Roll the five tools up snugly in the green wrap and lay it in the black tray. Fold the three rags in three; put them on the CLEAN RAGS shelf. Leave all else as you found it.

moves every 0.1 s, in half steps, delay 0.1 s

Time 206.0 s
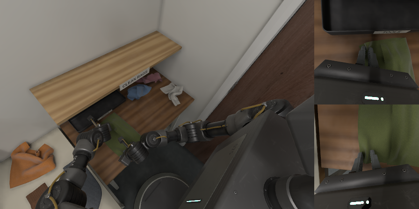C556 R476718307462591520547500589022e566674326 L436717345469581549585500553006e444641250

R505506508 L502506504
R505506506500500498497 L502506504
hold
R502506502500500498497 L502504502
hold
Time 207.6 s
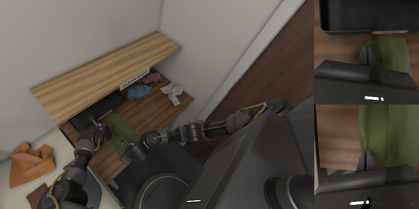C556 R477717308463591520547500588002e567675326 L437717346469581549585500553002e445642250

R507470505502500504500 L507468505504500502500
R509466507 L509464507504500502500
R511466511502500504500 L509466507504498504500
R511468513502500504500 L511468511506498503500
R514470515502500504500 L514470515506500503500
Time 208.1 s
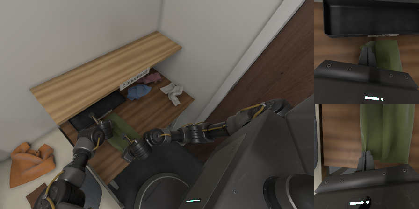C556 R479710310460589521547500588002e570676324 L439710347468580551585500553002e443640250

R514470517502500504500e516512484 L514470517506500503500
R516472516502500504500 L516472516506500503500
R516472516502500504500 L516474516507500505500
R516474518502500504500 L518474520507500505500e501490514
R518476520502500504500 L518476520504500504500
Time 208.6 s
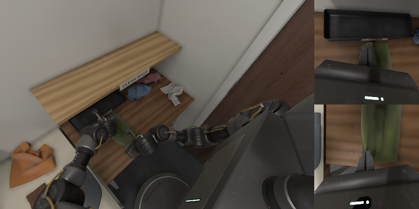C556 R483703314457587523546500589002e574679320 L442703351465575556585500553002e443640250

R520478520502500504500 L518476522504500502500
R520478522 L520476522504500502500
R520480522502500504500 L520478522504500504500
R518482518 L518482518
R516486516 L516486516502500502500
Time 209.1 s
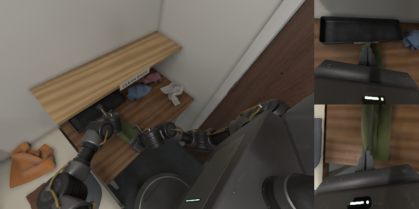C556 R488697320454585524546500589002e580681316 L448696357463572559585500553002e445638255

R511490513500502502500 L511490513
R507492509 L507494509
hold
L502498502
hold
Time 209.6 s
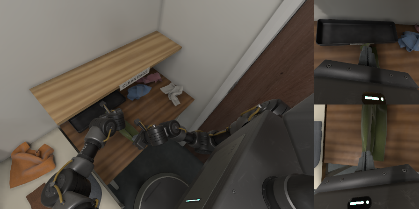C556 R490695322453585525547500588002e582682315 L450695359463572559585500553002e447638257

hold
hold
hold
R504500504 L504500504
R509500509 L509500509
R516500514 L514502517
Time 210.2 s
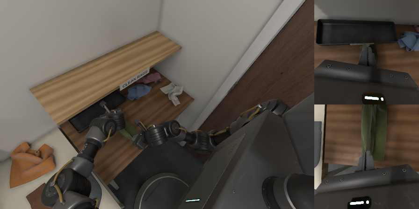C556 R490695323453585525547500588002e583682314 L450695360463572559585500553002e447638258

R520502520 L518502520
R520506522 L520504520
R520508522 L520506520
R520510522500500498500 L518512520498500500500e521494524
R518512520 L520514520498500498500
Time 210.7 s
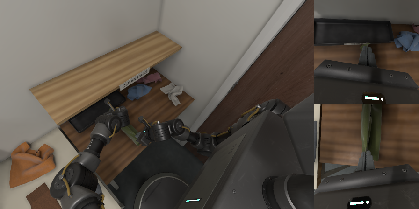C556 R495696327453585525547500588002e587683313 L454695364463572559584500554002e451638262

R516516518500500498500 L518516520498500498500
R518518518500500496500 L518518518496500496500
R518520516 L514520517494500499500
R514520515498500496500 L514522515494500499500
R514524515 L514522515494500499500
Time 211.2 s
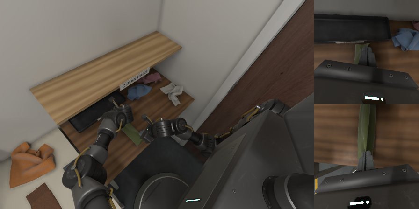C556 R499700332455586524547499589002e591683311 L459700369464574556585501553002e458638268

R513526513498500496500 L513524513492500499500
R511526513498500496500 L511524513492500501500
R509524511498500496500 L511526511492500501500
R509522509500500496500 L509522507492500501500
R509520507500500496500 L507518507492500501500
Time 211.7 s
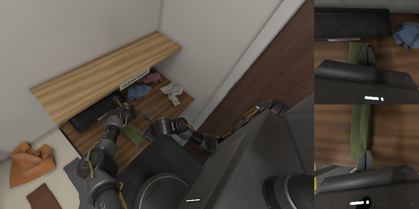C556 R502706335458588522546500589002e594683309 L462706372464578551585504553002e466638274

R507514505 L507514505494500501500
R504510504498500498500 L504510504496500500500
hold
hold
hold
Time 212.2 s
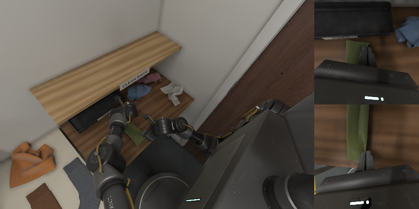C556 R503710337460589521546500589002e595683309 L463710373464580548585507553002e471637278

hold
hold
hold
R500500500
R500502500 L500502500
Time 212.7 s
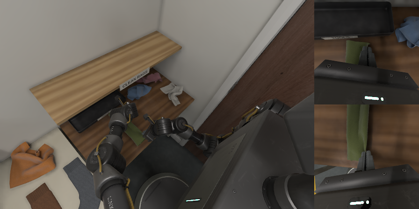C556 R503710337460589521546500589002e595683310 L463709373464580548585507553002e471637278

R500506502 L500506500500500498500
R502510502500500498500 L502510502502500496500
R502516502 L502514504503500494500
R502518500498500498500 L502518502503500494500
R502520502498500498500 L502520500503500494500
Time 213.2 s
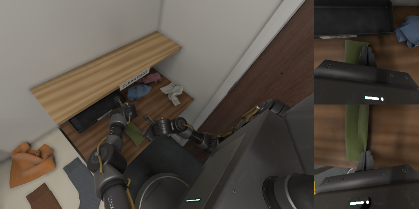C556 R504712337461589521546499589002e596683312 L464711374466580549585504553002e472638278

R500518500 L502518500504500496500
R500516500500500498500 L500516500502500496500
R500512500 L500512500502500496500
R500508500500500498500 L500508500
R500506498 L498506498
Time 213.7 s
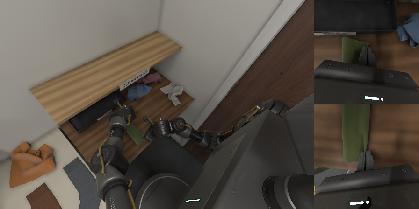C556 R504716337462590520546500589002e597683316 L464716374470581550585499553002e473640277

hold
hold
hold
hold
hold
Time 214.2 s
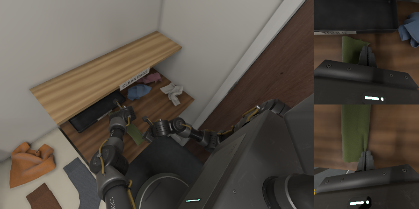C556 R504717337462590520546499589002e597682316 L464716374470581550585499553002e473640277

hold
hold
hold
hold
hold
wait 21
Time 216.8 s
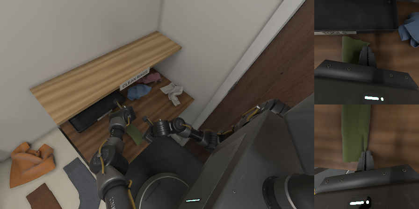C556 R504717337462590520546499589002e597682316 L464716374470581550585499553002e473640277

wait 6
R507500507500500498520 L507500507500500500520
R513500513 L511498513
R511500511 L513498513502500498500
R507498507502500500500 L507498507504500498500
R505498508504500498500 L507500507506500495500
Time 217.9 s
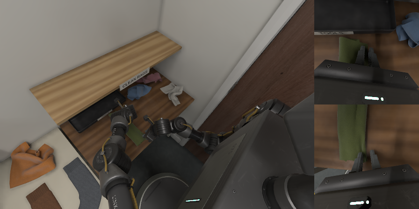C556 R506717339463591520546499589022e598683314 L466716376470581551585497553022e476639279

R507500509 L507500509505500493500
R511500513504500498500 L511498513507500491500
R516500514504500496500 L516498514511500491500
R516500518506500495500 L516498516511500491500
R516500516504500496500 L516498516511500491500
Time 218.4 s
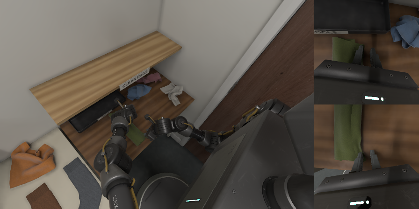C556 R508717342465591523546495589022e599683315 L468716378475579555584490553022e476640278

R516498518504500496500 L516498518511500489500
R516498518504500496500 L516498516511500489500
R516494516506500497500 L514492515511500491500e498500500
R513490513504500498500 L513486513509500493500e492498499
R509482509502500498500 L509478511508500495500
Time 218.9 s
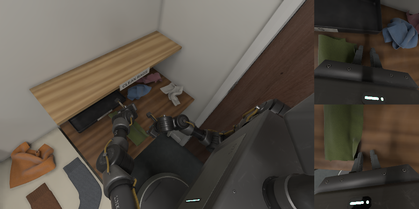C556 R512716346468591527546490588022e601683316 L472715383482575563582477552022e477641278

R507476505502500498500 L507476507
R504482504 L502482504502500498500
R502492502
hold
hold
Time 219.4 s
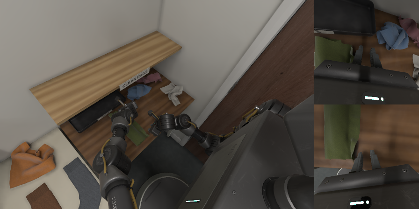C556 R513712347469591527546489588022e598683311 L473711384484574565582473551022e476640278

hold
R496490500497502506503 L497488492500500504500
R492482503495504513518 L492474481501498508504
R483472506494506521500 L478464464503496514500
R475468509496510522517 L466462447504496518506
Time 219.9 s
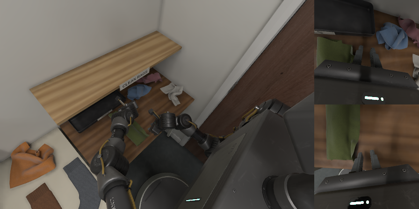C556 R512710348465590526548494588035e596684304 L472708382480573565582476551022e469642273

R475474507500510518500 L455472434504494518500
R481486506501506510500 L446482429504494516503e427508433
L442490428505494514500e429502435
R496498500500502502505 L440490428505494514500e433498433
R492494499502504504500 L440492426505494514500e441496434
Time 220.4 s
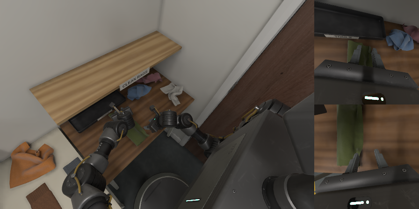C556 R508706350457586527553500585050e597684308 L460702365467567567583486555031e451644257

R480492502503504506514 L440492426506494516503e443490437
R458490506505508508500 L442492428506496516500e443484437
R438492504507512509507 L444492427505498514500e448480441
R430496507507512509500 L444492427505498514500e450474441
R426500506505512510507 L446492423506498516500e454470444
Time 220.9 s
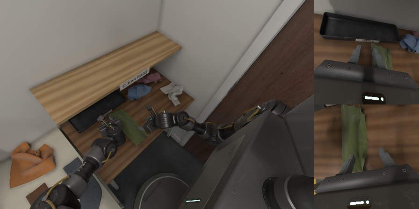C556 R500704350454583533558499582071e599679332 L447700349458560568582492557034e440641244

R422500500505510510500 L448490423506498516500e458468448
R422500500507510509505 L450492421505498514500e463468452
R426506504505510508500 L452492423507498511500e467472451
R433508509505510506500 L456494422507498509500e473480451
R450506507503508506500 L458496420507498507500e477484448
